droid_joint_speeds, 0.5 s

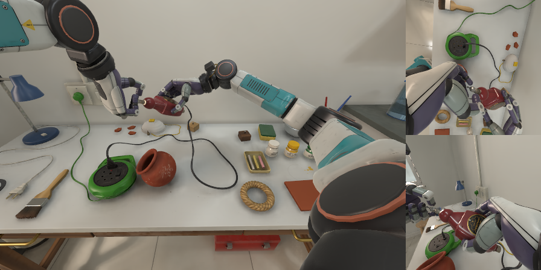R joints 38 70 -16 93 118 -53 8, 574 -336 976, 8 78 -62, 98 6 21, 67, tips 14 11 122, 20 94 122, 3 92 123, -13 94 121, -28 99 99. L joints 119 0 -97 74 -71 64 -15, 560 -244 1019, 14 -87 -48, -10 -49 87, 10, tips 18 -27 104, 18 -68 105, 6 -36 87, -8 -32 78, -18 -32 70. Torso joints 279. Camera 140 -64 1201, 57 -59 -58, -72 -70 0

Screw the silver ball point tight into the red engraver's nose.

[0.00, 0.00, 0.00, 0.00, 0.00, 0.00, 0.00, 0.44, 0.000, 0.000, 0.000, 0.000, 0.000, 0.000, 0.000, 0.000, 0.000, 0.000, 0.000, 0.000, 0.000, 0.000, 0.000, -0.01, -0.01, 0.01, -0.03, 0.04, 0.02, 0.04, 0.90, 0.000, 0.000, 0.000, 0.000, 0.000, 0.000, 0.000, 0.000, 0.000, 0.000, 0.000, 0.000, 0.000, 0.000, 0.000, 0.000]
